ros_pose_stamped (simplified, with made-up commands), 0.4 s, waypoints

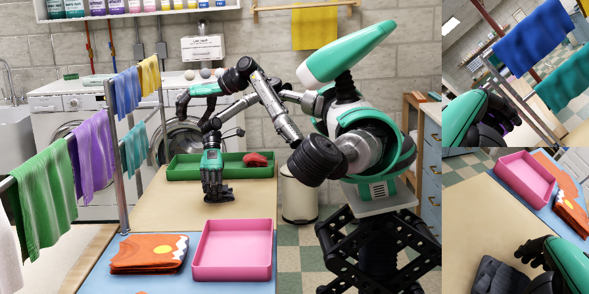R 485 -71 37, -1 0 -100, 1 100 0, 90, tips 15 -6 125, 21 99 125, 4 99 126, -13 99 121, -27 97 106. L 526 155 341, 41 -9 -91, -89 19 -42, 33, tips 15 -23 125, 21 -71 126, 4 -71 125, -13 -72 122, -27 -73 109. Base. Camera 369 1550 675, 6 -96 -29, -100 -4 -8
right_pose: {position: {x: 0.4849, y: -0.0710, z: 0.0372}, orientation: {x: -0.003, y: -1.000, z: 0.000, w: 0.004}}
right_gripper: {position: 0.0899}
right_thumb: {thumb_x: 0.0147, thumb_y: -0.0058, thumb_z: 0.1246}
right_index: {index_x: 0.0210, index_y: 0.0993, index_z: 0.1254}
right_middle: {middle_x: 0.0041, middle_y: 0.0989, middle_z: 0.1257}
right_ring: {ring_x: -0.0128, ring_y: 0.0993, ring_z: 0.1211}
right_little: {little_x: -0.0274, little_y: 0.0969, little_z: 0.1061}
left_pose: {position: {x: 0.5261, y: 0.1554, z: 0.3409}, orientation: {x: -0.613, y: 0.760, z: -0.167, w: 0.135}}
left_gripper: {position: 0.0332}
left_thumb: {thumb_x: 0.0153, thumb_y: -0.0231, thumb_z: 0.1245}
left_index: {index_x: 0.0208, index_y: -0.0713, index_z: 0.1258}
left_middle: {middle_x: 0.0041, middle_y: -0.0713, middle_z: 0.1254}
left_ring: {ring_x: -0.0125, ring_y: -0.0720, ring_z: 0.1218}
left_little: {little_x: -0.0273, little_y: -0.0734, little_z: 0.1092}
base: {forward: 0.0000, left: 0.0000, turn_left: 0.000}

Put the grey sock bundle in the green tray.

right_pose: {position: {x: 0.4842, y: -0.0718, z: 0.0121}, orientation: {x: -0.003, y: -1.000, z: 0.000, w: 0.004}}
right_gripper: {position: 0.0898}
right_thumb: {thumb_x: 0.0148, thumb_y: -0.0058, thumb_z: 0.1246}
right_middle: {middle_x: 0.0041, middle_y: 0.0991, middle_z: 0.1257}
right_ring: {ring_x: -0.0128, ring_y: 0.0995, ring_z: 0.1211}
right_little: {little_x: -0.0274, little_y: 0.0997, little_z: 0.1050}
left_pose: {position: {x: 0.5262, y: 0.1552, z: 0.3413}, orientation: {x: -0.613, y: 0.760, z: -0.167, w: 0.135}}
left_gripper: {position: 0.0335}
left_thumb: {thumb_x: 0.0154, thumb_y: -0.0228, thumb_z: 0.1246}
left_index: {index_x: 0.0208, index_y: -0.0712, index_z: 0.1258}
left_middle: {middle_x: 0.0043, middle_y: -0.0711, middle_z: 0.1256}
left_little: {little_x: -0.0273, little_y: -0.0733, little_z: 0.1092}
base: {forward: 0.0000, left: -0.0001, turn_left: 0.000}
